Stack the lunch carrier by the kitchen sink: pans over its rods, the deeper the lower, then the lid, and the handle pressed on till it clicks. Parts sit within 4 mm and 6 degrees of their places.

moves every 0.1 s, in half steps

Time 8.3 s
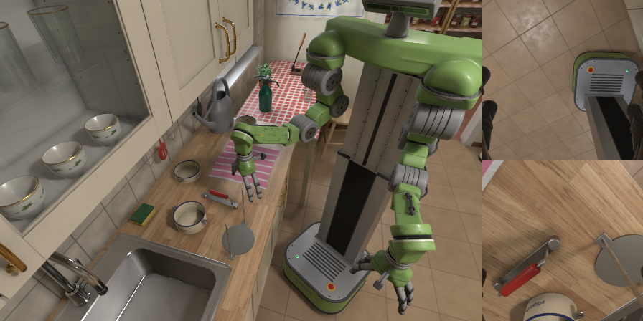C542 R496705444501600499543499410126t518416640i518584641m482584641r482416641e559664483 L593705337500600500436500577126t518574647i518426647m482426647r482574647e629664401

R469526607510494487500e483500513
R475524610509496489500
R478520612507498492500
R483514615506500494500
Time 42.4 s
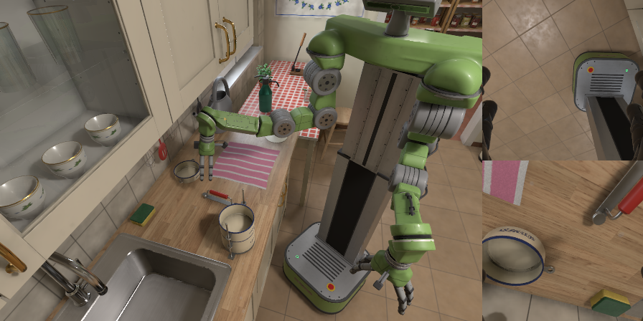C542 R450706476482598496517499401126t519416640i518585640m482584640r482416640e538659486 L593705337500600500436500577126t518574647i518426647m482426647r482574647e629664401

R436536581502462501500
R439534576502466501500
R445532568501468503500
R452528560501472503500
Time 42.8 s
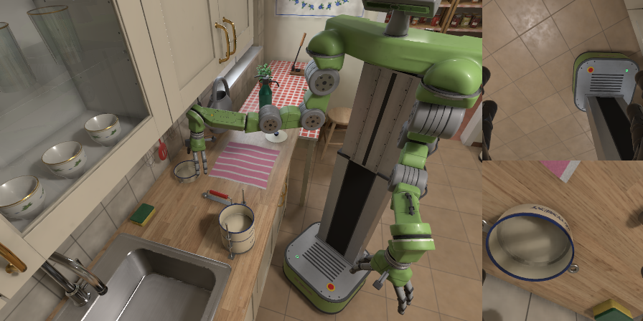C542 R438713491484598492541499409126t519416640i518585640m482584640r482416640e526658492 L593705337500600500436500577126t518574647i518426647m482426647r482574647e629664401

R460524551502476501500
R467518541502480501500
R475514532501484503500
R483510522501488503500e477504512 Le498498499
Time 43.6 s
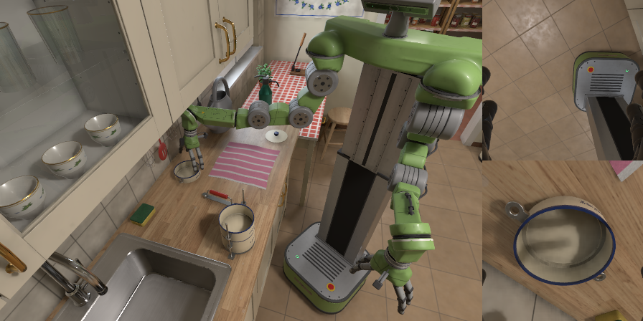C542 R429718501486598490555500417126t519416640i518585640m482584640r482416640e515655498 L593705337500600500436500577126t518574647i518426647m482426647r482574647e629664401

hold
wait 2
R503498499
R504498498
hold
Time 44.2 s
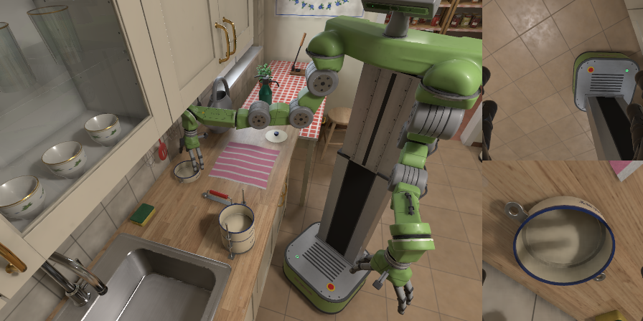C542 R430718500486598490555500417126t519416640i518585640m482584640r482416640e516656498 L593705337500600500436500577126t518574647i518426647m482426647r482574647e629664401

hold
R503498499
hold
R497502494
R486508485500498500500
R477518480500496500500
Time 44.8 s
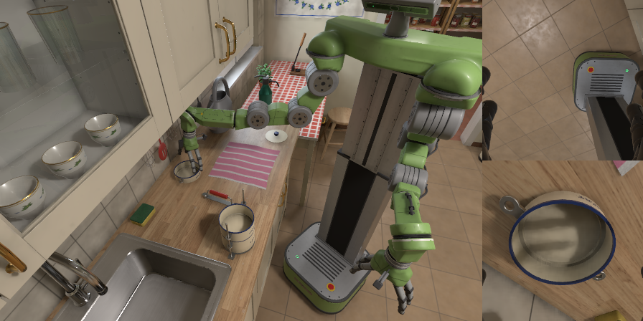C542 R427719498486599490556500417126t519416640i518585640m482584640r482416640e514655498 L593705337500600500436500577126t518574647i518426647m482426647r482574647e629664401

R472530480
R479536484502498501500
R487538490501498503500
R496534495
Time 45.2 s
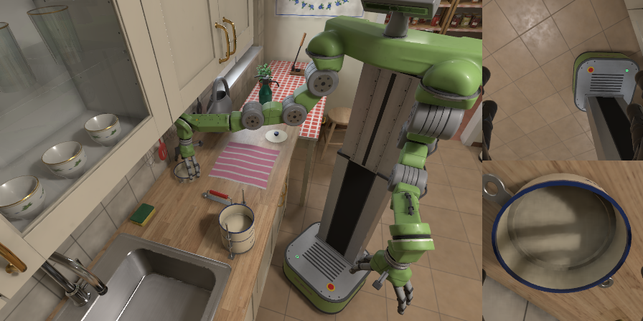C542 R423727495486599490557500418126t519416640i518585640m482584640r482416640e509655496 L593705337500600500436500577126t518574647i518426647m482426647r482574647e629664401

R501528498
R503520499
R502514501
R503508499
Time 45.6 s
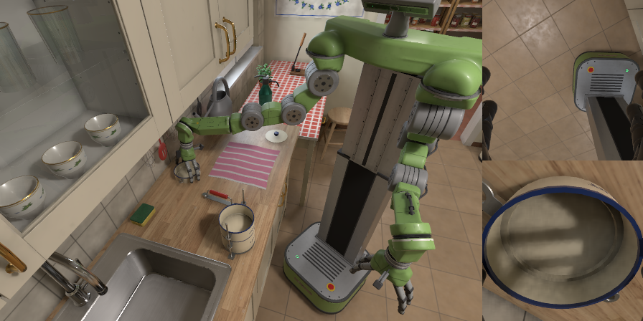C542 R423732496486598490557500418126t519416640i518585640m482584640r482416640e508656496 L593705337500600500436500577126t518574647i518426647m482426647r482574647e629664401

R503502499
hold
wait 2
Rt500505504i500495504m500494504r500505504
Rt500510506i500489506m500488506r500511506
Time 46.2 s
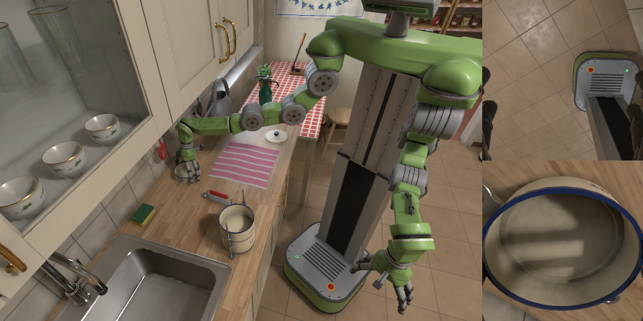C542 R423732495485598490557500418126t519417641i518584641m482584641r482416641e508656496 L593705337500600500436500577126t518574647i518426647m482426647r482574647e629664401

Rt500511506i500487506m500487506r500513506
Rt500510503i500487503m500488503r500514503
Rt500507501i500490501r500510501
Rm500495500
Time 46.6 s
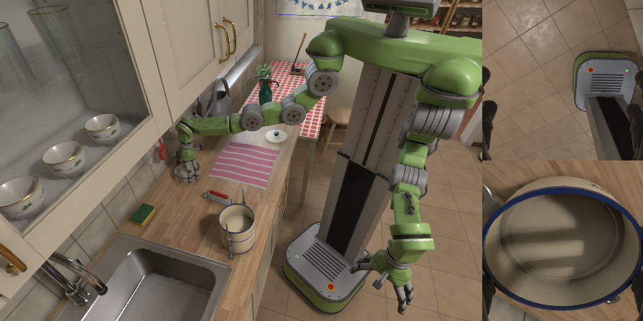C542 R423732495485598490557500418123t519430647i518569646m482569647r482431646e508656496 L593705337500600500436500577126t518574647i518426647m482426647r482574647e629664401

Rt500503500i500501501m500495500r500499501
Rt500496500i500491503m500493502r500509503
Rt500504502i500478504m500482504r500522504
Rt500513504i500466503m500471504r500534503
R504488500t500517504m500471503r500534503
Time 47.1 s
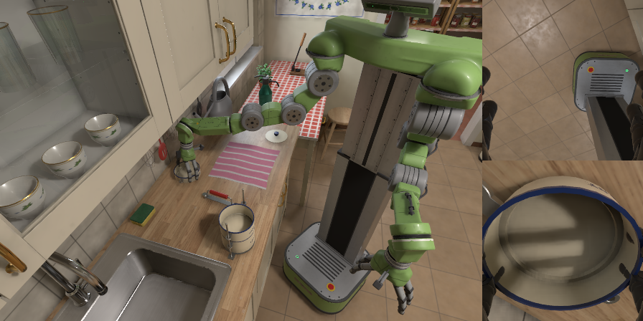C542 R423732495486598490557500418120t519430647i518566647m482565647r482432646e508656496 L593705337500600500436500577126t518574647i518426647m482426647r482574647e629664401

R504468500m500471503r500535503
R510450487499500502500r500534503
R523442467498502503500i500468503
R540446445497502505500
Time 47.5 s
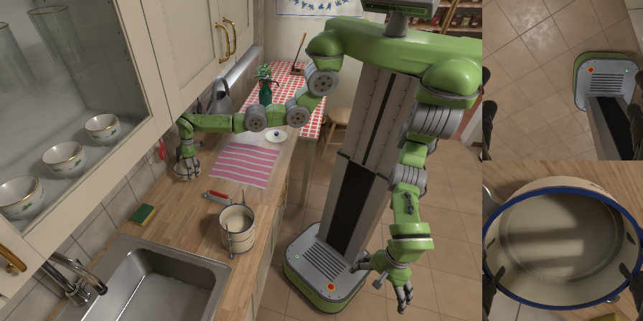C542 R426723491484598489557500418120t519431647i518566647m482565647r482433647e512657495 L593705337501600500436500577126t518574647i518426647m482426647r482574647e629664401

R553444427496502507500
R557446415494504506500
R560448410494504506500
R560450410494504506500
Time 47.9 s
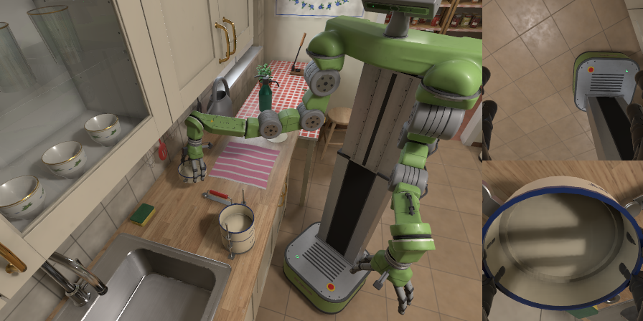C542 R437712474478597487554501416120t519431647i518566647m482565647r482433647e525662489 L593705337500600500436500577126t518574647i518426647m482426647r482574647e629664401

R560452410495504504500
R557450411496504502500e544496472
R556450410496504502500
R555448407
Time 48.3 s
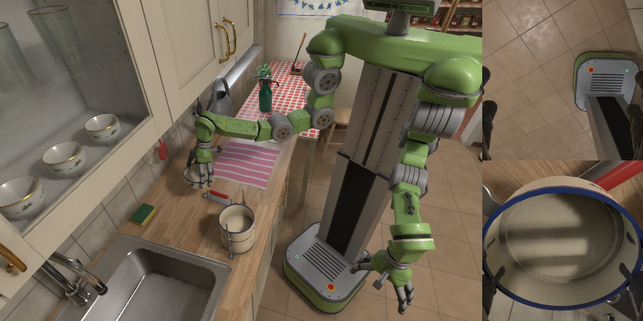C542 R448702456474595485552501414120t519431647i518566647m482565647r482433647e536663483 L593705337501600500436500577126t518574647i518426647m482426647r482574647e629664401

R557452408498502499500
R554448409499504497500
R553448410500504496500
R552444408500504496500
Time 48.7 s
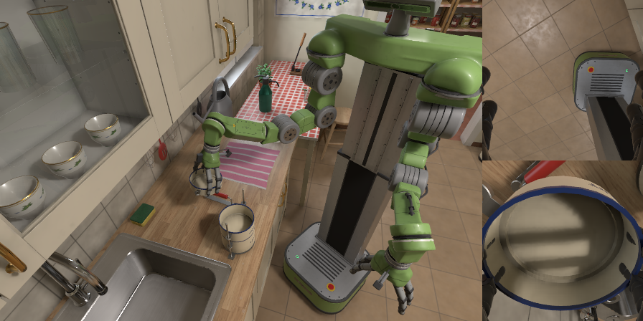C542 R459692437475596486549500413120t519431647i518566647m482565647r482433647e540660477 L593705337500600500436500577126t518574647i518426647m482426647r482574647e629664402

R551444409503504495500
R551446409504504493500
R553448410501504494500
R554452413501502494500e501458454 Le498502499
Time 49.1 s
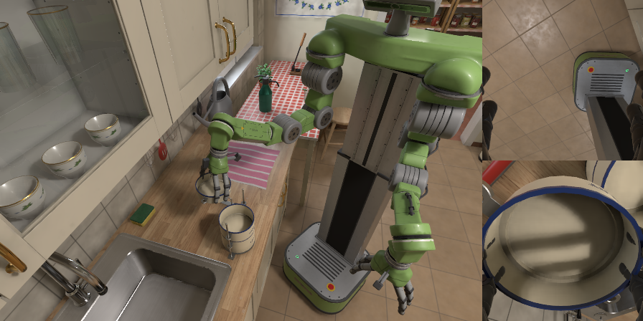C542 R469681418478597489546500411120t519431647i518566647m482565647r482433647e539654468 L593705337500600500436500577126t518574647i518426647m482426647r482574647e629664402

R554460420501502494500
R556468430501502494500
R557482440501500494500
R554494453503498495500
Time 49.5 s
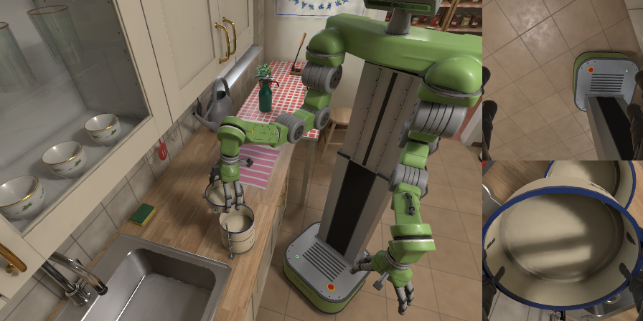C542 R480676404482598491546500411120t519431647i518566647m482565647r482433647e541647460 L593705337500600500436500577126t518574647i518426647m482426647r482574647e629664402

R551508467
R542518478500498496500
R528524486
R515526494
